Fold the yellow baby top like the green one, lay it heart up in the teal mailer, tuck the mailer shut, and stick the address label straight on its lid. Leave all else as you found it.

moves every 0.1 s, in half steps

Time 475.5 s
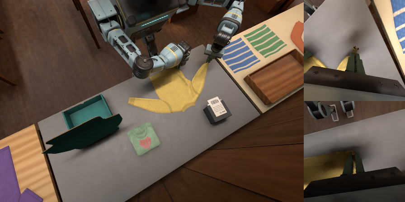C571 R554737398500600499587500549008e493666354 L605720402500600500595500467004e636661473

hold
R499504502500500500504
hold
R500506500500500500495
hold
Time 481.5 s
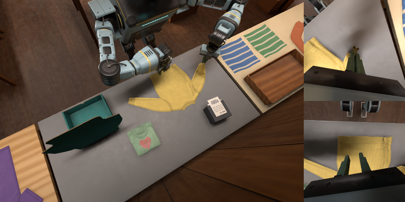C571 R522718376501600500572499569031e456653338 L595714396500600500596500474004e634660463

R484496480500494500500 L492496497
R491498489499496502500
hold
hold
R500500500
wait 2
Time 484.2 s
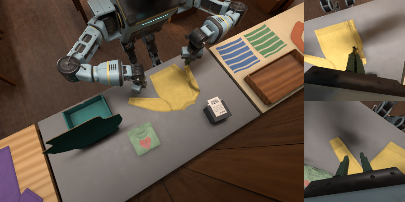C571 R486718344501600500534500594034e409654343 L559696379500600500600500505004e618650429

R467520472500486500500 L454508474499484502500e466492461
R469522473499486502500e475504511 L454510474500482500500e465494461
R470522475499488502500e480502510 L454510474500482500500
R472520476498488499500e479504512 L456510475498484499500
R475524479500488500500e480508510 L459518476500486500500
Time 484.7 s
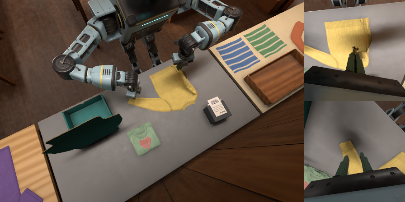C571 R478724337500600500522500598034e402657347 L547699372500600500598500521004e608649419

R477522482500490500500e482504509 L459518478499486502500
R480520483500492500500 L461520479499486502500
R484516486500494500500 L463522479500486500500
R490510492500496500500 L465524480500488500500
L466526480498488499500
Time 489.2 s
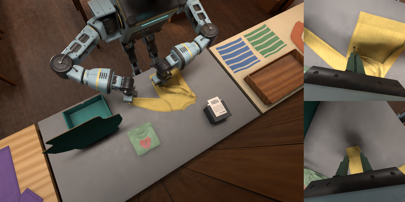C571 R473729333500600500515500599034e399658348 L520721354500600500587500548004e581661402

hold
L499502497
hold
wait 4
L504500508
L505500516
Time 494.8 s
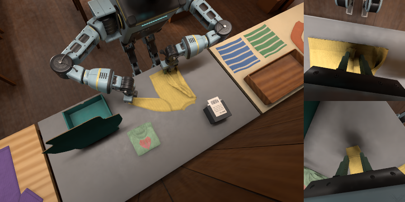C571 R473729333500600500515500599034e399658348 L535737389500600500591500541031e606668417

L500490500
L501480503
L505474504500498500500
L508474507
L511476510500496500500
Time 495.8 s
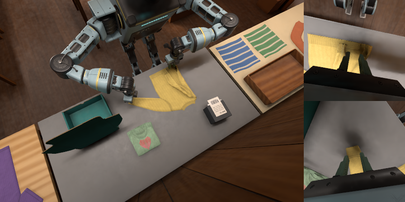C571 R473729333500600500515500599034e399658348 L543727395500600499589501546028e614662424

L532498523500496500500
L529504520
L528508518503498499500
L524510516503498499500
L520512515500498500500
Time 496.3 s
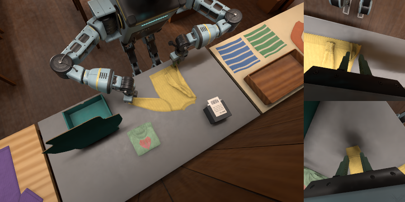C571 R473729333500600500515500599034e399658348 L551728400500600500588500548028e620663432

L517512512
L511508506
hold
hold
L499508502
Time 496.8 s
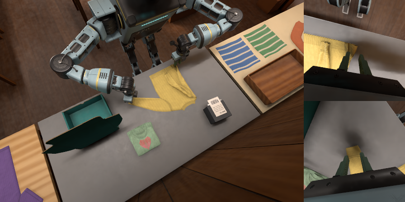C571 R473729333500600500515500599034e399658348 L553730402500600499587500549028e622664435

L501514503500500500496
L501520503
L501522503502498501497e500508500
L501522503e497504497
L502518501e498506499
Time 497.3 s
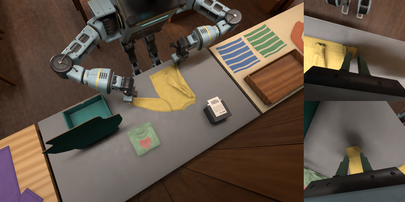C571 R473729333500600500515500599034e399658348 L553736402500600501587500549021e622666435

L500510500
hold
hold
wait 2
L500502500
L500506500
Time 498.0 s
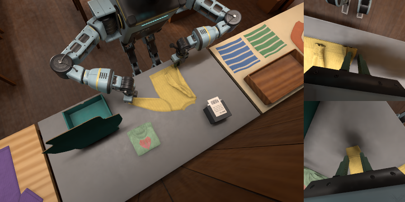C571 R473729333500600500515500599034e399658348 L553737402500600500587500549021e622667435

L500506500
L500506500
L499506502
L499506502500500500495
L500506500
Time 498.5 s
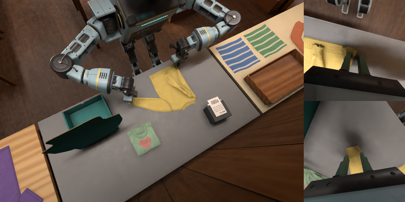C571 R473729333500600500515500599034e399658348 L553738402500600500587500549021e622667435

hold
hold
L501506503
hold
L501506503501500498495
hold
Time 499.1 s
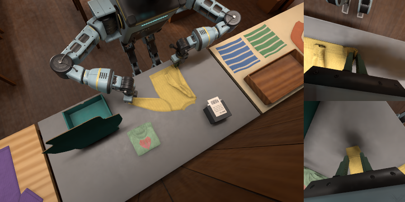C571 R473729333500600500515500599034e399658348 L553738402500600500587500549012e622668435

L501506503502500501500
hold
L501506503502500501496
hold
L502506501501500498503
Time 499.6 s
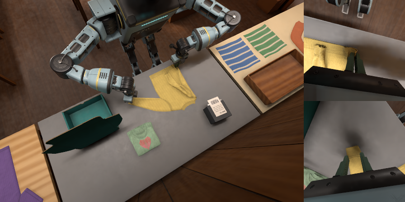C571 R473729333500600500515500599034e399658348 L553738402499600500587501549006e622668435

hold
L501506503502500501495
L501506503502500501500
hold
hold
hold
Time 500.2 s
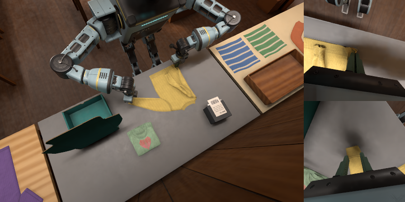C571 R473729333500600500515500599034e399658348 L553738402500600500587500549003e622668435

hold
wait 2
L500498500504500495500
L498494499506500489500
L494492498506500487500
L494490498509500486500
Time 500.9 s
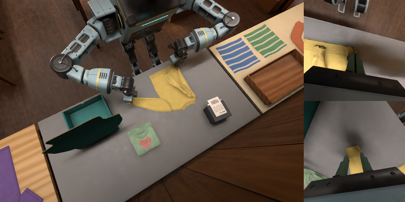C571 R473729333500600500515500599034e399658348 L552737402507600504587492549003e619666431

L493488496510500482500
L491488495511500480500
L489490494511500480500
L489492494511500480500
L487492494511500478500
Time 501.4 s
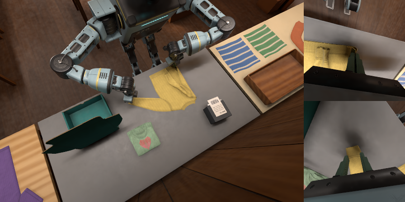C571 R473729333500600500515500599034e399658348 L550734401524596514584472547003e609664419

L486494491511500478500
L486496491511500480500
L486500491510500482500e449492464
L484504492510500482500e448490466
L484506492510500482500e447490468
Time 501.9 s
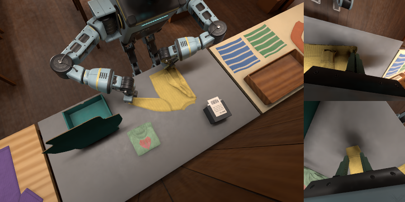C571 R473729333500600500515500599034e399658348 L545733399541588523577453543003e595662409

L484506491507500485500e450490473
L488506492506500487500e454494479
L489506494506500487500e458492480
L489508496506500489500e461492483
L492506497504500495500e478494491
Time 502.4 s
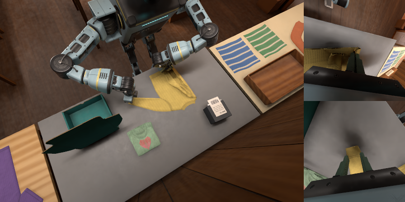C571 R473729333500600500515500599034e399658348 L542735397550582528571442540003e583660403

hold
hold
hold
hold
L500498500500500500510
R500502500 L498498499500500500507
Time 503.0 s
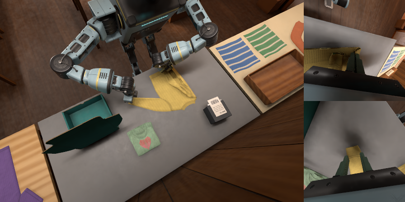C571 R473729333500600500515500599034e399658348 L542735397550582528571443540008e583660402

R500504500 L498498499
L498498499500500500504
R500504500 L499496497
R500504500 L497496497
R500504500 L491492495
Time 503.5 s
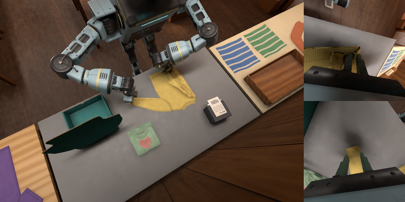C571 R473730333500600500515500599034e399658348 L541734396550582528571443540013e582659402

R500504500 L484486492499502502503
R500506500 L482482490497502503500e487476496
R500506500 L484478491496500505500e489462496
R500504500 L492474493494500511500e507460504
R500504500 L497468497492500516506
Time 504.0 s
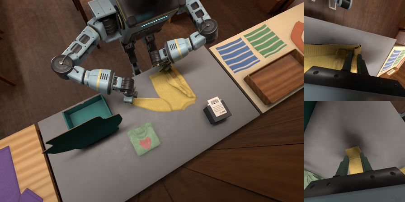C571 R473731333500600500515499599034e399659348 L538729394546585526574447541016e580653402

R500504500 L503462497489500522500
R499508502 L507462498488500523500
R500504500 L509464497486500523500
R500504500 L511470497486500523504
R500504500 L517478499489500522500
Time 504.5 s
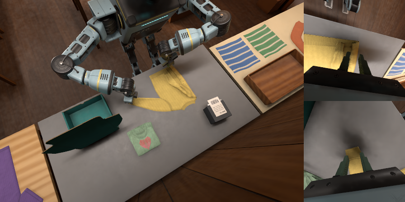C571 R473732333500600500515500599034e399659348 L540720394528595515583469546026e595647409

R500506500 L523482501491500520500
L526486504492500516500
R500504500 L530488506491500516500
R500504500 L532490506491500516500
R500504500 L533490509493500515503
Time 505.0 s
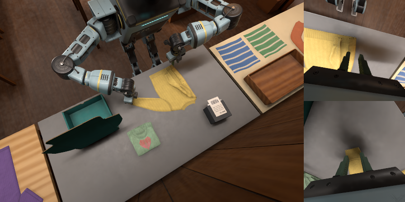C571 R473734333500600500515500599034e399659348 L547716395512599506587487548026e610646421

R500504500 L535492509494500513500e548500552
R500504500 L533496509494500513500e546500553
R500504500 L531498508494500511500
L525500506495500509500
L516500503
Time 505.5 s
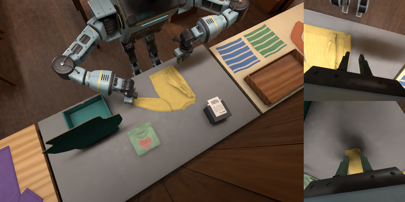C571 R473734333500600500515500599034e400660348 L555715397501600500588499548029e621647434

hold
hold
hold
R500502500
R501510498
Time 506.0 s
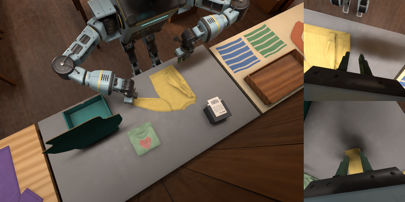C571 R473735333500600500515500599034e400660348 L556715397500600500588500548029e622648435

R501520496
R501518496
R501510498
hold
hold
R498506499500500500500
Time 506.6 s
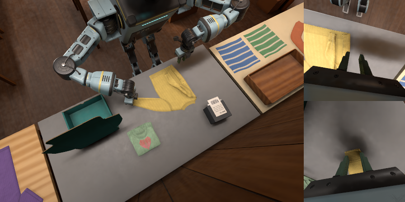C571 R473737332500600500515500599034e400661348 L556715397500600500588500548029e622648435

R498506499500500500494
hold
hold
hold
R500504500500500500495
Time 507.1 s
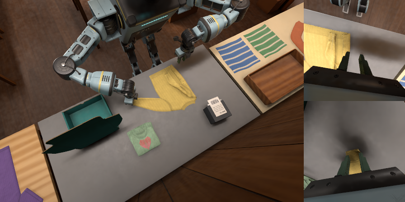C571 R473737332500600500515500599023e400661348 L556715397500600500588500548029e622648435

R500506500
R500506500500500500495
hold
R498506499499500502495
hold
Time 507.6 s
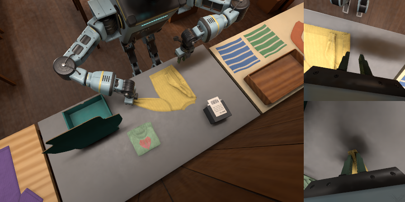C571 R473737332500600499515501599014e401661348 L556715397500600500588500548029e622648435

R497506501502500501496
hold
R498506499500502500497
hold
hold
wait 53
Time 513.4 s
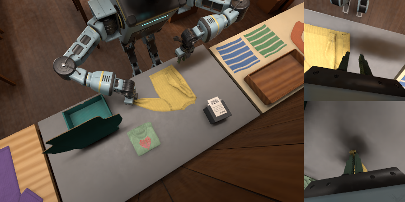C571 R473737332500600499516501599004e400661348 L556715397500600500588500548029e622648435

R503496503 L508498501
R509488505 L518498504
R515480507 L526496504
R516474508500502500500 L530496506
R516474508 L532496506
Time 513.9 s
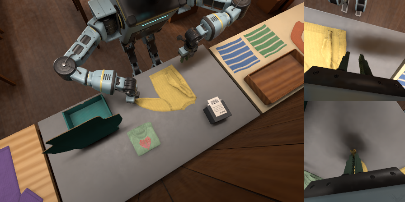C571 R476732333500600499517501599004e402660347 L562714398500600500588500548029e625648440

R518474508502502501500 L534496507
R520474509502502501500 L537496508
R522472509 L540494507500498500500
R523472512500502500500 L540494507
R526470511500504500500 L542494508
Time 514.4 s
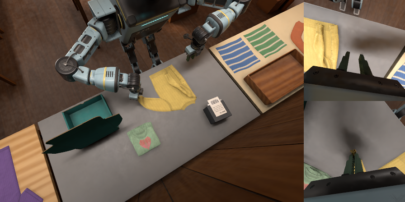C571 R482725336500600500518500598004e406657345 L572712400500600500587500549029e630648450

R527470513500506500500 L544496508e518496542
R529472514502506501500 L546494509e514496540
R531472515502506501500 L547494509e513500542
R532472517500506500500 L547494509e513502542
R534470518500506500500 L547494509e511504542
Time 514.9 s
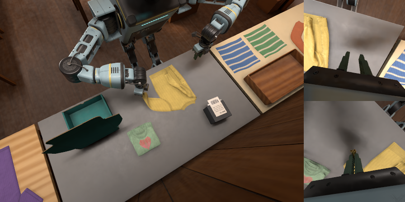C571 R490717340500600500524500597004e413654342 L585711403500600500587500549029e633648461

R534470518500506500500 L547494509e510502539
R536470518500506500500 L548494508
R538470519500508500500 L548494508
R537472521500508500500 L546494509
R537470521500508500500 L546492509
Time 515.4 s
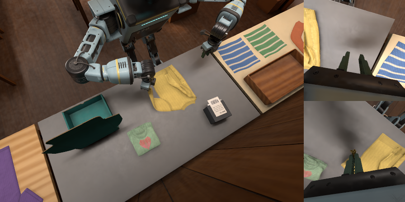C571 R500709346499600500530500595004e422650339 L598709405500600500587500549029e635649472

R539468521500508500500e540476492 L546494509
R539470521500508500500e541472497 L544494508
R541472522502510501500e544480496 L542494508e500498525
R543474523501510498500e543484497 L540494507
R545478523500510500500 L538496506
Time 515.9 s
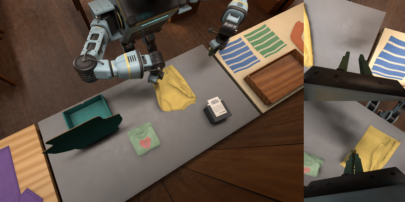C571 R511701352500600500538500592004e434644338 L609708407500600500587500549029e636650479

R544480525500512500500 L535496508
R546480526500516500500 L534494507
R546484526502516501500 L530496506
R548488527500516500500 L526498504
R548492527501516498500 L522498503
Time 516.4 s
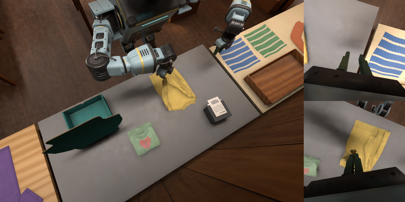C571 R523697359499600500551500586004e448641338 L617706409500600500587500549029e636651484

R547496528501516498500 L514498503
R547500528500516500500e552492509
R547506528500516500500e553490511
R548510527500516500500
R546512526500516500500
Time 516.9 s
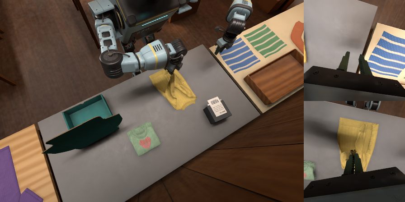C571 R536698366499600500563500577004e462640341 L618706409500600500587500549029e636651484

R544512525500516500500
R542514525500516500500
R543516523500514500500
R541518522501514498500
R537522521501514498500
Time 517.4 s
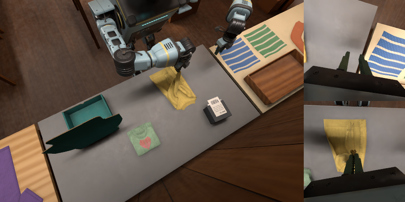C571 R548702372500600500574500568004e475642345 L618706409500600500587500549029e636651484

R535524520500512500500e539506517
R536524518500512500500
R536524518500512500500
R534526518500510500500
R532524517500510500500
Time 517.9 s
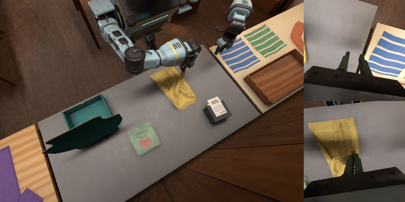C571 R557709377499600500580500560004e485645349 L618706409500600500587500549029e636651484

R528524516500510500500
R527524513501508498500
R527524513501508498500
R526522511500508500500
R524522510500506500500
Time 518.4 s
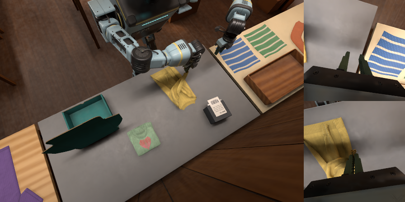C571 R564715380500600500585500553004e492649354 L618706409500600500587500549029e636651484

R523522508500506500500
R521520507500506500500e520508515
R522516505e518506515
R518514504500504500500e518504515
R509508503e506504506
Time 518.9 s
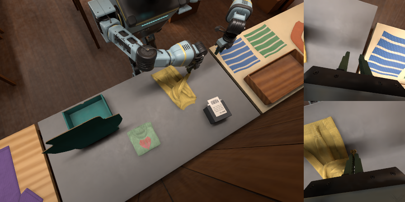C571 R570720382499600500587500549004e497652358 L618706409500600500587500549029e636651484

R504502501
hold
hold
hold
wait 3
R509504499
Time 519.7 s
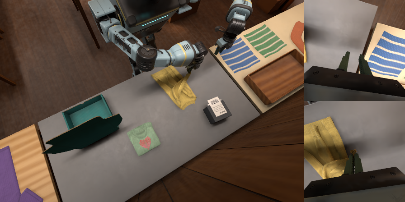C571 R570720382500600501587500549004e498652358 L618706409500600500587500549029e636651484

R517506499
R525508500498500499500
R528508499
R526508498
R522506499
